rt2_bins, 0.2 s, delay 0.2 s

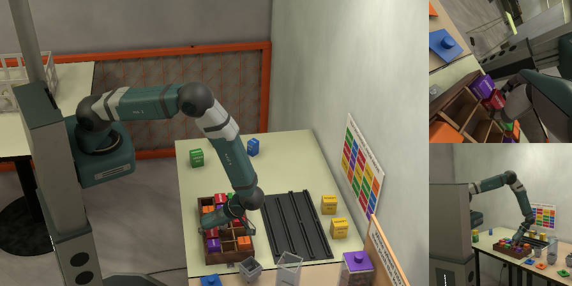R 313 -254 70, 11 35 -93, -94 35 2, 22, tips 15 21 124, 15 72 125, 6 44 66. Base. Camera -216 -1348 1356, 36 71 -60, 89 -46 -2

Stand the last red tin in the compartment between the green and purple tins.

0 128 128 128 128 128 128 184 128 128 128 128 128 128 128 128 128 128 128 128
